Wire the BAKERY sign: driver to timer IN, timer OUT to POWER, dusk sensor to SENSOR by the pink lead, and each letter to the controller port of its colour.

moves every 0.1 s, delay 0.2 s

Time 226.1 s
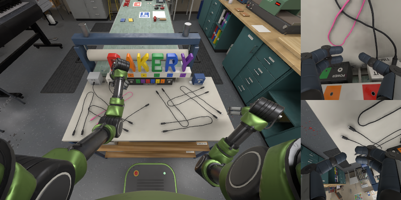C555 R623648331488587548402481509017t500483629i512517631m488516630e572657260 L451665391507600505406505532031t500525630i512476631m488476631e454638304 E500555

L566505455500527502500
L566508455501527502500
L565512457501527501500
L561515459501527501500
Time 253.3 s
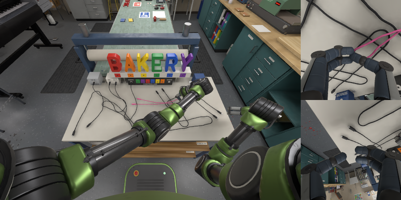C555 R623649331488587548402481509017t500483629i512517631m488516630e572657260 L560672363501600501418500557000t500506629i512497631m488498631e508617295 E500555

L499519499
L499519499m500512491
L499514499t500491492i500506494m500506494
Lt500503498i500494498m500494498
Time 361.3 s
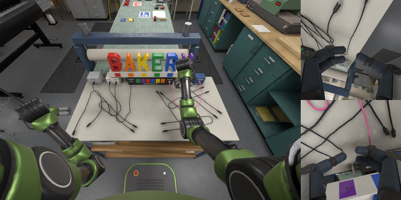C555 R561661389485597518401485501017t500483629i512517630m488517630e556641301 L381649329511587549402519489021t500520630i512482631m488482631e434657259 E500555

R559487447507503500500
R559487447507503500500
R559488447507504501500
R559488447508504501500
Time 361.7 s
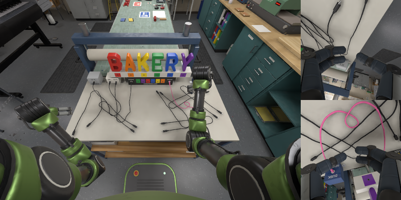C555 R580657373486595527401484504017t500483629i512517630m488517630e564649288 L381649329511587549402519489021t500520630i512482631m488482631e434657259 E500555

R559489447508504500500
R558489446508504500500
R557489445508504500500
R555490444508504500500
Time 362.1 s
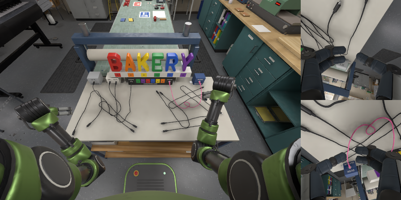C555 R599653358486592536402482507017t500483629i512517630m488517630e569654276 L381649329511587549402519489021t500520630i512482631m488482631e434657259 E500555

R551491445507504500500
R541493451506503500500
R529494460505503500500
R516496474
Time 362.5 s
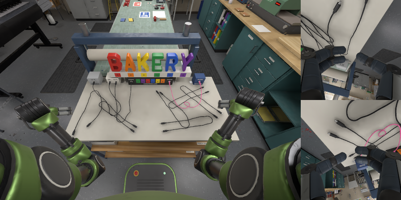C555 R616650341487589544402481509017t500483629i512517630m488517630e572657265 L381649329511587549402519489021t500520630i512482631m488482631e434657259 E500555

R508498486
hold
hold
hold
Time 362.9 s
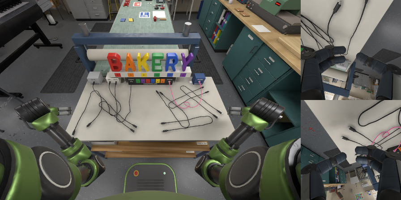C555 R624649331488587548402481511017t500483629i512517630m488517630e573657260 L381649330511587549402519489021t500520630i512482631m488482631e434657260 E500555

hold
R490498509498496498500t500492500i500507500m500507500
R480497520496492497500
R465499535493488495500
R455503546491486494500
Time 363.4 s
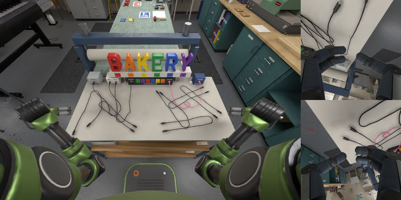C555 R624649331488587548402481510019t500481630i512518630m488518630e573657260 L381649330511587549402519489021t500520630i512482631m488482631e434657259 E500555

R447507554490485493500
R444510556490484494500
R443512557491484494500
R443513556491485494500
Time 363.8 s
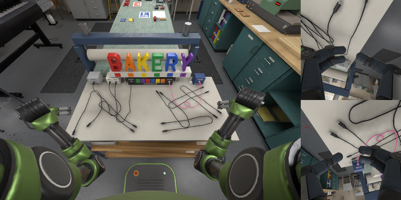C555 R612649344488592538401488498032t500475630i512524630m488524630e571656267 L381649330511587549402519489021t500520630i512482631m488482631e434657259 E500555

R444514557492485494500
R444514557492485494500
R444515557492485494500
R444516556491485494500
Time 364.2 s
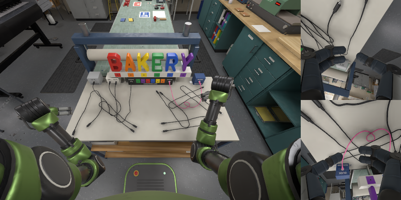C555 R594654361489596526402493482032t500475630i512524630m488524630e567653278 L381649329511587549402519489021t500520630i512482631m488482631e434657259 E500555

R444517555491484494500
R447518553491484494500
R455518544492486494500
R466516534494489495500
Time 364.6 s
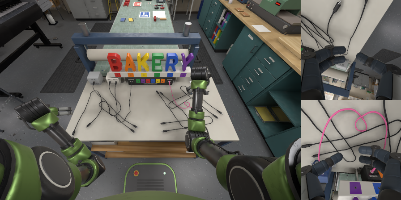C555 R576659379492599515406498467032t500475630i512524630m488524630e561648291 L381649329511587549402519489021t500520630i512482631m488482631e434657259 E500555

R479511520496493497500
R490506509499496499500
hold
hold
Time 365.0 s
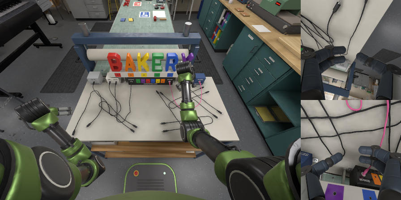C555 R564664391497600506411500454032t500475630i512524630m488524630e556641300 L381649329511587549402519489021t500520630i512482631m488482631e435657259 E500555

hold
hold
B500503500
B500514500
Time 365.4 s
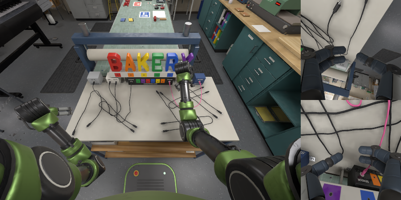C555 R562665392497600506412500453032t500475630i512524630m488524630e555641301 L381649329511587549402519489021t500520630i512482631m488482631e434657259 E500555

R500499499 B500528500
B500543501
B500553501
B500559501
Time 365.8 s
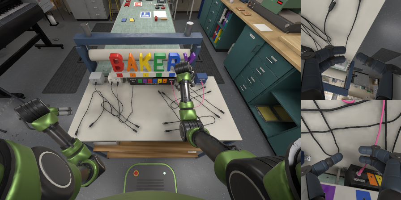C555 R561666392496600506412499453032t500475630i512524630m488524630e555641301 L380648329510587549402518489021t500520630i512482631m488482631e434657259 E500555

B501559501
B501556501
B500548501
B500537500
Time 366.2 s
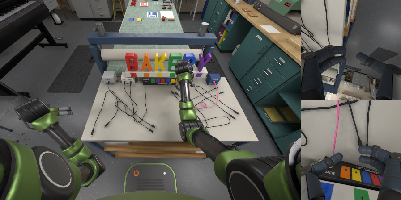C555 R563665392497600506412500453032t500475630i512524630m488524630e559641301 L382649329511587549402519489021t500520630i512482631m488482631e439657259 E500555

B500522500
hold
hold
hold
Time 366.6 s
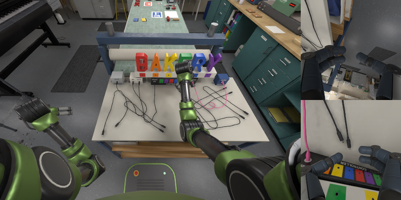C555 R564665392497600506412500453032t500475630i512524630m488524630e558641301 L383649329512587549403519489021t500520630i512482631m488482631e437657259 E500555

hold
hold
hold
hold
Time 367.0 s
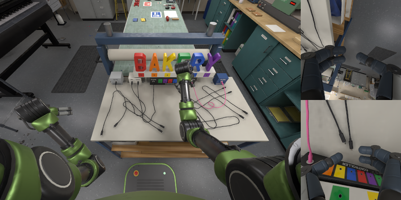C555 R562665392497600506412500453032t500475630i512524630m488524630e554641300 L381648329511587549402519489021t500520630i512482631m488482631e434657259 E500555

hold
hold
R501500499 L501500499
R500504499e500505501 L500504499e500505501
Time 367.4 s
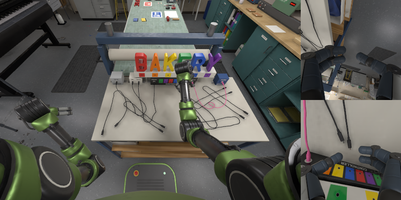C555 R563665392497600506412500453032t500475630i512524630m488524630e555641301 L381649329511587549402519489021t500520630i512482631m488482631e435657259 E500555

R500510499e500510501 L500510499e500510501
R500513499e500513501 L500513499e499514501
R501510499 L501509499
hold
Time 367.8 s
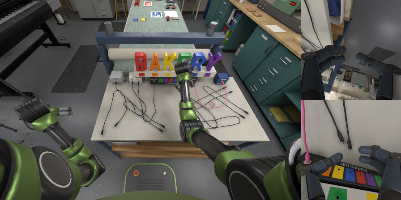C555 R562665392497600506412500453032t500475630i512524630m488524630e555641301 L381649329511587549402519489021t500520630i512482631m488482631e435657259 E500555

hold
hold
R499509505t500503500i500497500m500497500
R497518511500499500500t500505500i500495500m500495500
R496527513t500505500
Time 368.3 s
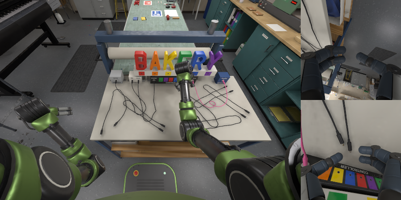C555 R563665392497600506412500453032t500475630i512524630m488524630e555641300 L381649329511587549402519489021t500520630i512482631m488482631e434657259 E500555

R496529512t500502499i500499500m500499500
R498526507500499500500t500508496i500494498m500494498
R500519502t500503498i500498499m500498499
R503512496t500507497i500494498m500494498
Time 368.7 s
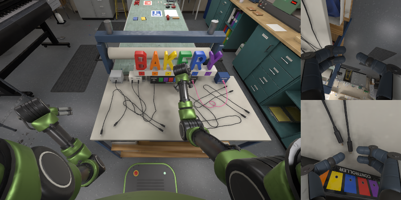C555 R561672396497600505412500452023t500479629i512519630m488520630e555640301 L381649329511587549402519489021t500520630i512482631m488482631e435657259 E500555

R505506490t500498502i500501501m500501501
R508503486
R508501485t500496503
hold
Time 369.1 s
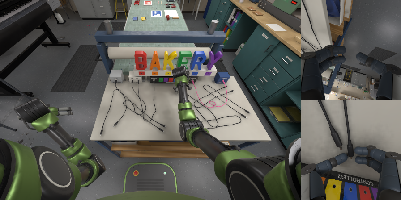C555 R562677396497600505412500452014t500485627i512515629m488516629e555641300 L381649329511587549402519489021t500520630i512482631m488482631e435657259 E500555

R502499496
R500499500
hold
hold
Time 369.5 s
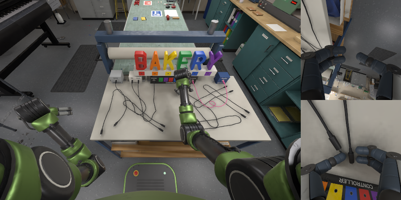C555 R563678392497600505412500452019t500481629i512518630m488518630e556644297 L381649329511587549402519489021t500520630i512482631m488482631e435657259 E500555

hold
hold
hold
R500502499
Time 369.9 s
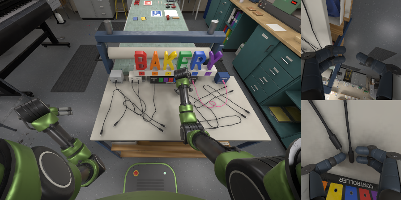C555 R563677393497600505412500452019t500481629i512518630m488518630e556643298 L381649329511587549402519489021t500520630i512482631m488482631e435657259 E500555

R500504498
R500506498
R500507497
R500508497
R500509496
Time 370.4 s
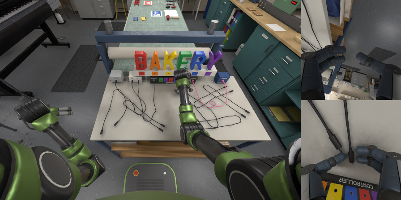C555 R563678393497600506412500452019t500481629i512518630m488518630e556643298 L381649329511587549402519489021t500520630i512482631m488482631e435657259 E500555

hold
Rt500499502
R500509497i500501501
Rt500499503
hold
Ri500502502
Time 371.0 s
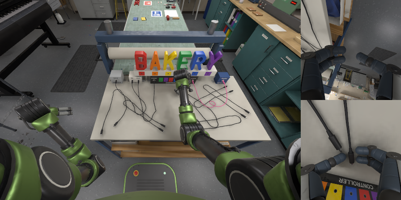C555 R564678393498600506412501452019t500482628i512517630m488518630e556644298 L381649329511587549402519489021t500520630i512482631m488482631e435657259 E500555

Rt500498504
hold
Rt500502502i500497501m500496500
Rt500504501i500496500
Ri500495500m500495500
Rt500503501i500496500m500495500
Rt500503502i500496501m500495500
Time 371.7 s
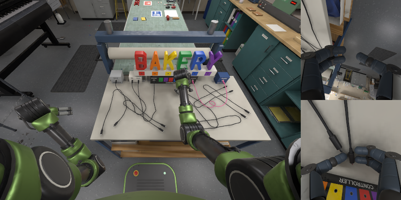C555 R564678393498600506412501452013t500485628i512515630m488515630e556644298 L381649330511587549402519489021t500520630i512482631m488482631e435657260 E500555

Ri500496501m500495500
Rt500497502m500501500
Rt500499501i500501500m500499499
Rt500502499i500499499m500497498
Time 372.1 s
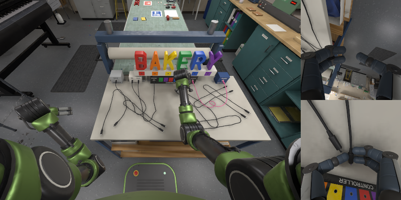C555 R564678393498600506412501452007t500487628i512511630m488511631e556644298 L381649330511587549402519489021t500520630i512482631m488482631e435657260 E500555

Rt500505499i500498500m500495498
Rt500505499i500497500m500495498
hold
Ri500497500m500495498
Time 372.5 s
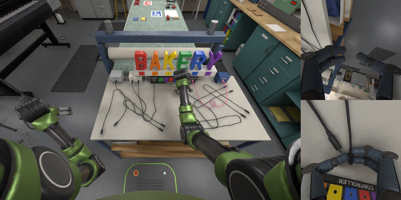C555 R563678393497600506412501452006t500488627i512510629m488511630e556644298 L381649330511587549402519489021t500520630i512482631m488482631e435657260 E500555

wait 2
R500504498t500503500i500498500m500496499
R500501498t500502500i500499500m500497499
R500498499
R500496499i500499500
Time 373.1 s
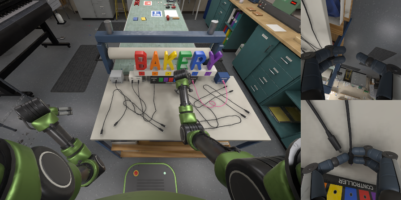C555 R563678393497600506412500452005t500488627i512510629m488511630e556643298 L381649329511587549402519489021t500520630i512482631m488482631e435657260 E500555

R500496500t500502500
hold
hold
hold
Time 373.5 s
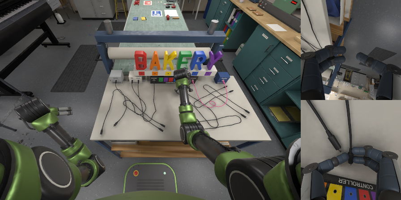C555 R563678393497600505412500452006t500487628i512511629m488511630e556643298 L381649329511587549402519489021t500520630i512482631m488482631e434657259 E500555

R501499499
Ri500499500
Rt500504498i500497499m500496498
Rt500511494i500492496m500490495
Rt500517487i500486491m500485490
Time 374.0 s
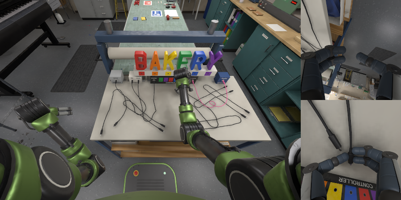C555 R563677393497600505412500452006t500487628i512511630m488511630e556643298 L381649329511587549402519489021t500520630i512482631m488482631e435657259 E500555

Rt500519485i500484490m500482489
hold
Rt500517488i500485491
Rt500514491i500486492m500484490
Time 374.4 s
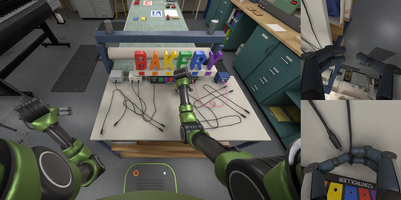C555 R563677393497600505412500452002t500491626i512509629m488510630e556643298 L381649329511587549402519489021t500520630i512482631m488482631e435657259 E500555

Rt500515490m500483489
hold
hold
R500496499t500516488i500485490m500482488
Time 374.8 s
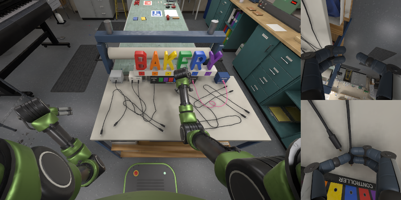C555 R563677393497600505412500452001t500491625i512509629m488510631e556643298 L381649329511587549402519489021t500520630i512482631m488482631e435657259 E500555

R500492499
R500486499
R499481499500501500500
R494474498499504502500
R484469496498508504500
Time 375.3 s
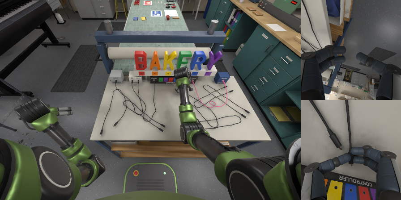C555 R563675393497600505412500452001t500491625i512509629m488510631e556643298 L381649329511587549402519489021t500520630i512482631m488482631e435657259 E500555

R465470495496516507500
R447476494494522510500
R435489498492527512500
R433501504491527512500
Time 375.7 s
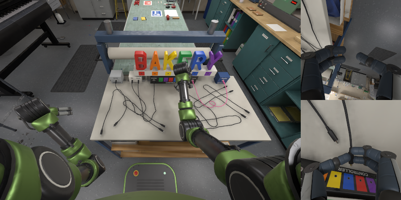C555 R559667392494600504409496458001t500491625i512509629m488510631e554640302 L381649329511587549402519489021t500520630i512482631m488482631e434657259 E500555

R447511511493522510500
R465516515495516507500
R483513512497509505500
R493508507
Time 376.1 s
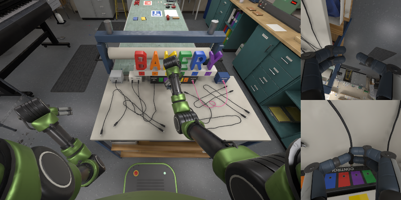C555 R538666393482598499403482486001t500491625i512509629m488510631e547633309 L381649329511587549402519489021t500520630i512482631m488482631e435657259 E500555

hold
hold
hold
hold
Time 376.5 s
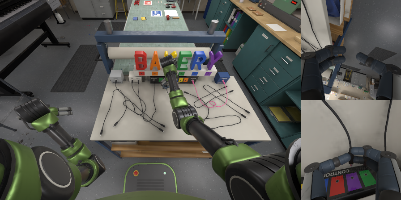C555 R534669396478598498403478494001t500491625i512509629m488510631e546629313 L381649329511587549402519489021t500520630i512482631m488482631e435657259 E500555

R500499508503500500500
R500500516506499500500
R500500523507499500500
R501500523506499500500
R501500520505499500500
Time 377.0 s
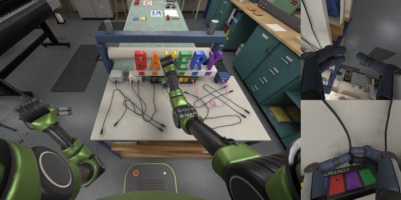C555 R534669398478598500403478493001t500491625i512509629m488510631e546628314 L381649329511587549402519489021t500520630i512482631m488482631e435657259 E500555

R501500515
R501499512
R501499509
R501498509
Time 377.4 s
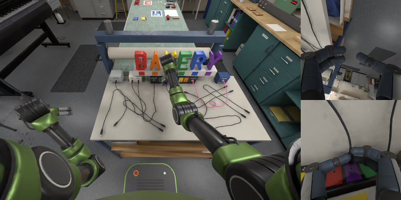C555 R533670404478597505403478491001t500491625i512509629m488510631e545625316 L381649329511587549402519489021t500520630i512482631m488482631e435657259 E500555

R501498508
R501498508
R500496508
hold
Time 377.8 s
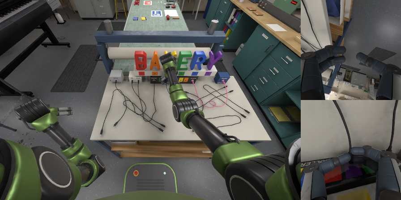C555 R534670408478597505403479491001t500491625i512509629m488510631e545622319 L381649329511587549402519489021t500520630i512482631m488482631e435657259 E500555

R501497506
hold
hold
hold
